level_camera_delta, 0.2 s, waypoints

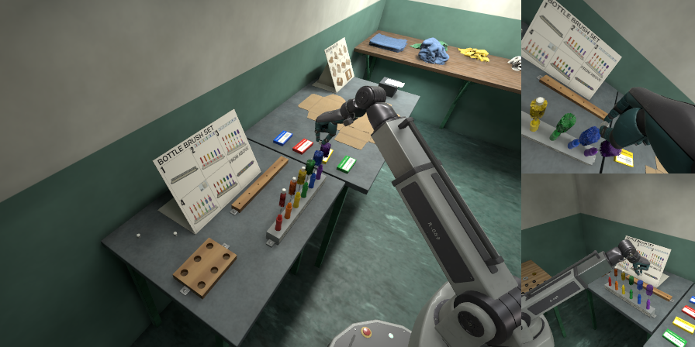R 255 597 862, 0 100 -1, -77 1 64, 0, tips 15 42 122, 15 64 122, 7 35 75, -8 29 64, -17 31 56. Base. Camera 874, 4 66 75, 100 -6 0

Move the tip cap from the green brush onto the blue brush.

R509516511501504499500t501510496i501491498m500499496r500501499l501500501 B500500500
